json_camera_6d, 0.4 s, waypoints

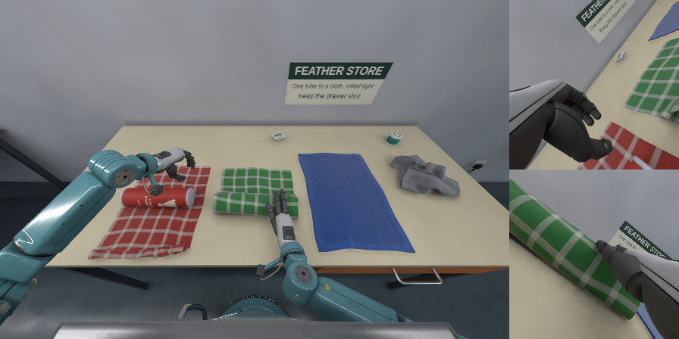R 76 183 598, -10 13 99, 7 -99 14, 30, tips 55 104 75, 27 144 96, 5 154 101. L -234 6 585, 11 46 88, -40 83 -38, 34, tips 15 -22 124, 21 -72 125, 4 -72 126. Base. Head 0 49. Camera 1372, 0 -66 -75
{"right": {"position": [0.076, 0.183, 0.598], "rotation": [-0.992, -0.087, -0.091, 0.073, -0.987, 0.143], "gripper": 0.030, "thumb": [0.055, 0.104, 0.075], "index": [0.027, 0.144, 0.096], "middle": [0.005, 0.154, 0.101]}, "left": {"position": [-0.234, 0.006, 0.585], "rotation": [0.908, 0.316, -0.274, -0.405, 0.830, -0.384], "gripper": 0.034, "thumb": [0.015, -0.022, 0.124], "index": [0.021, -0.072, 0.125], "middle": [0.004, -0.072, 0.126]}, "base": [0.000, 0.000, 0.000], "head": [0.002, 0.851]}

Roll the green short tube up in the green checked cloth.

{"right": {"position": [0.075, 0.203, 0.585], "rotation": [-0.993, -0.075, -0.091, 0.061, -0.987, 0.146], "gripper": 0.029, "thumb": [0.055, 0.104, 0.075], "index": [0.027, 0.143, 0.096], "middle": [0.004, 0.152, 0.102]}, "left": {"position": [-0.234, 0.006, 0.585], "rotation": [0.908, 0.316, -0.274, -0.405, 0.830, -0.384], "gripper": 0.035, "thumb": [0.015, -0.022, 0.124], "index": [0.021, -0.072, 0.125], "middle": [0.004, -0.072, 0.125]}, "base": [0.000, 0.000, 0.000], "head": [0.011, 0.849]}
